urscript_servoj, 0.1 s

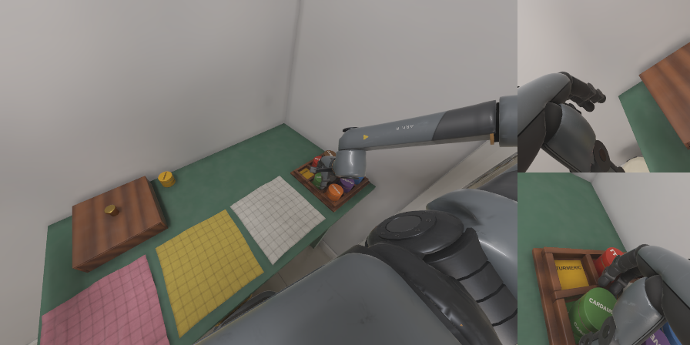R joints 31 118 -61 127 -136 42 -86, 402 -446 855, 3 -3 -100, 81 -58 4, 63, tips 17 6 123, 27 86 125, 6 86 125, -13 40 67. L joints -11 57 35 138 57 -99 34, 420 437 1059, 0 -1 -100, -96 -26 0, 96, tips 17 13 122, 29 -106 123, 6 -107 125, -18 -107 121. Torso joints 626. Base. Head -26 49. Camera 121 -34 1378, 59 -29 -75, -44 -90 0
servoj([0.5339, 2.0617, -1.0724, 2.2131, -2.3694, 0.7311, -1.4934]) # right
rq_move(87) # right
set_thumb([0.017, 0.006, 0.123]) # right
set_index([0.027, 0.086, 0.125]) # right
set_middle([0.006, 0.086, 0.125]) # right
set_ring([-0.013, 0.040, 0.067]) # right
servoj([-0.1897, 0.9956, 0.6183, 2.4090, 1.0029, -1.7237, 0.5895]) # left
rq_move(0) # left
set_thumb([0.017, 0.013, 0.122]) # left
set_index([0.029, -0.106, 0.123]) # left
set_middle([0.006, -0.107, 0.125]) # left
set_ring([-0.018, -0.107, 0.121]) # left
set_torso([0.626])
set_base([0.000, 0.000, 0.0000])
set_head([-0.4508, 0.8508])

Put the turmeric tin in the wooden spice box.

servoj([0.5493, 2.1307, -1.0490, 2.2348, -2.2783, 0.7123, -1.5503]) # right
rq_move(86) # right
set_index([0.027, 0.085, 0.125]) # right
set_base([0.000, 0.000, -0.0001])
